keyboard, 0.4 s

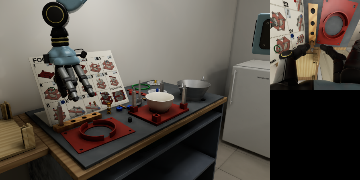R -257 236 731, 5 100 -4, 69 -7 -72, 32, tips 0 -29 175, 30 125 157, 0 26 178, -30 124 157. Base. Camera 393, 0 29 96, 100 0 0

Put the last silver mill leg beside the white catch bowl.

> a24 f5 s13
